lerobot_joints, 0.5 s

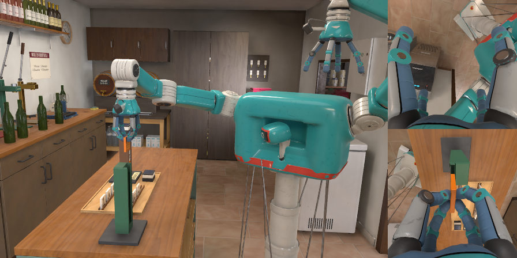R joints 89 50 -57 51 86 -109 125, 583 -344 338, 0 0 -100, -24 -97 0, 7, tips 0 -10 123, 12 0 122, 0 11 123, -11 0 122. L joints 135 64 -75 92 -40 115 -20, 298 193 570, 0 0 -100, 0 -100 0, 126, tips 0 73 123, 73 0 123, 0 -73 123, -73 0 123. Torso joints 567. Base. Camera 1268 394 574, -80 -56 -20, -57 82 2
{"right_j1.pos": 89.5, "right_j2.pos": 49.7, "right_j3.pos": -57.2, "right_j4.pos": 51.4, "right_j5.pos": 85.6, "right_j6.pos": -109.4, "right_j7.pos": 124.8, "right_grip.pos": 6, "right_thumb_x.pos": 0.0, "right_thumb_y.pos": -9.6, "right_thumb_z.pos": 122.8, "right_index_x.pos": 12.4, "right_index_y.pos": 0.0, "right_index_z.pos": 121.9, "right_middle_x.pos": 0.0, "right_middle_y.pos": 10.9, "right_middle_z.pos": 122.6, "right_ring_x.pos": -11.0, "right_ring_y.pos": 0.0, "right_ring_z.pos": 122.2, "left_j1.pos": 135.0, "left_j2.pos": 64.4, "left_j3.pos": -75.4, "left_j4.pos": 92.4, "left_j5.pos": -40.0, "left_j6.pos": 115.2, "left_j7.pos": -19.7, "left_grip.pos": 100, "left_thumb_x.pos": 0.0, "left_thumb_y.pos": 72.7, "left_thumb_z.pos": 123.1, "left_index_x.pos": 72.8, "left_index_y.pos": 0.0, "left_index_z.pos": 123.1, "left_middle_x.pos": 0.0, "left_middle_y.pos": -72.8, "left_middle_z.pos": 123.1, "left_ring_x.pos": -72.8, "left_ring_y.pos": 0.0, "left_ring_z.pos": 123.1, "t1.pos": 567.0, "forward.pos": 0.0, "left.pos": 0.0, "turn_left.pos": 0.0}

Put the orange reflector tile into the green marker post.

{"right_j1.pos": 87.5, "right_j2.pos": 50.8, "right_j3.pos": -59.5, "right_j4.pos": 54.6, "right_j5.pos": 87.4, "right_j6.pos": -106.2, "right_j7.pos": 126.1, "right_grip.pos": 0, "right_thumb_x.pos": 0.0, "right_thumb_y.pos": -0.7, "right_thumb_z.pos": 117.8, "right_index_x.pos": 2.4, "right_index_y.pos": -1.0, "right_index_z.pos": 115.9, "right_middle_x.pos": 0.0, "right_middle_y.pos": -2.1, "right_middle_z.pos": 115.6, "right_ring_x.pos": 0.0, "right_ring_y.pos": -1.0, "right_ring_z.pos": 116.2, "left_j1.pos": 135.1, "left_j2.pos": 64.3, "left_j3.pos": -75.4, "left_j4.pos": 92.2, "left_j5.pos": -39.9, "left_j6.pos": 115.4, "left_j7.pos": -19.8, "left_grip.pos": 100, "left_thumb_x.pos": 0.0, "left_thumb_y.pos": 72.7, "left_thumb_z.pos": 123.1, "left_index_x.pos": 72.8, "left_index_y.pos": 0.0, "left_index_z.pos": 123.1, "left_middle_x.pos": 0.0, "left_middle_y.pos": -72.8, "left_middle_z.pos": 123.1, "left_ring_x.pos": -72.8, "left_ring_y.pos": 0.0, "left_ring_z.pos": 123.1, "t1.pos": 566.1, "forward.pos": 0.1, "left.pos": 0.0, "turn_left.pos": 0.0}
